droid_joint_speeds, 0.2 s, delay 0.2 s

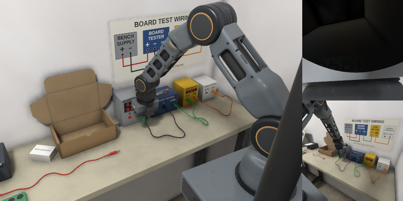R joints -20 40 103 -5 29 19, 524 160 47, 16 1 -99, 9 -100 0, 8. Torso joints 517. Base. Camera -222 485 623, 77 -37 -51, -43 -90 0

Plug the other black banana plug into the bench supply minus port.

[0.01, 0.10, -0.19, 0.07, 0.13, -0.09, 1.00, 0.000, 0.000, 0.000, 0.00]
